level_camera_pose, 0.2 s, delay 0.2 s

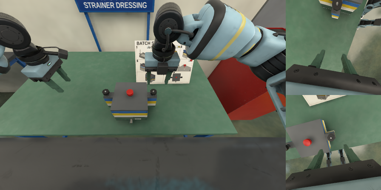R 63 298 286, 0 100 1, 100 0 1, 65. L -350 314 282, 0 100 1, -1 1 -100, 54. Base. Head 0 54. Camera 568, 0 81 58, 100 0 0
R516575321500600501600500501065 L413578321500600501499501400054 B500500500 E500500

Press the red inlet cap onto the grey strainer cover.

R533574319500600500600500501065
